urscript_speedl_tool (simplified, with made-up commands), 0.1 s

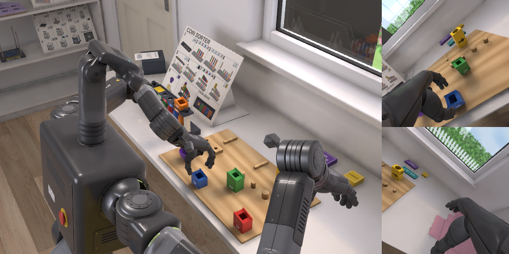R 269 712 739, 0 100 0, 85 0 53, 96, tips 15 -12 123, 21 106 124, 4 106 125, -13 107 122, -28 104 102. L 1 908 1140, 0 100 0, -85 0 -53, 54, tips 15 -12 124, 24 -81 125, 6 -81 125, -10 -40 66, -21 -39 59. Base. Camera 985, -2 55 84, 100 3 0

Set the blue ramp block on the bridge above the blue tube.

right: speedl(in_tool([0.000, 0.000, 0.000, 0.00, 0.00, 0.00]), a=5)
right: rq_move(0)
right: set_thumb([0.000, 0.000, 0.000])
right: set_index([0.000, 0.000, 0.000])
right: set_middle([0.000, 0.000, 0.000])
right: set_ring([0.000, 0.000, 0.000])
right: set_little([0.000, 0.000, 0.000])
left: speedl(in_tool([0.000, 0.001, 0.060, 0.00, 0.00, 0.00]), a=5)
left: rq_move(136)
left: set_thumb([0.000, 0.000, 0.000])
left: set_index([0.000, 0.000, 0.000])
left: set_middle([0.000, 0.000, 0.000])
left: set_ring([0.000, 0.000, 0.000])
left: set_little([0.000, 0.000, 0.000])
set_base([0.000, 0.000, 0.00])
